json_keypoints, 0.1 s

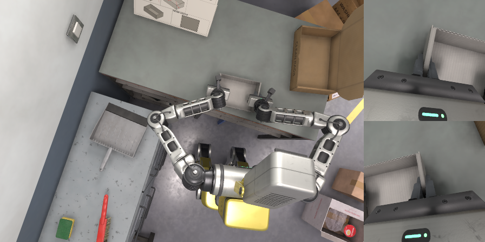R 473 -77 41, 59 -7 -80, -11 -99 0, 8. L 494 132 25, 53 -6 -85, -10 -100 0, 9. Base. Camera 197 297 1256, 7 0 -100, 11 -99 1
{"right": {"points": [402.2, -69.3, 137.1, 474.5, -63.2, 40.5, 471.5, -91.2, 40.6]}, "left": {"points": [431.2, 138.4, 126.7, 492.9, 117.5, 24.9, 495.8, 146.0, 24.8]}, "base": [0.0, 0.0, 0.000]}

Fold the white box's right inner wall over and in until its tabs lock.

{"right": {"points": [402.6, -70.8, 132.3, 474.3, -68.2, 35.6, 472.2, -88.1, 35.6]}, "left": {"points": [430.0, 138.2, 121.5, 494.0, 121.9, 20.8, 495.9, 141.8, 20.8]}, "base": [0.0, -0.1, 0.000]}
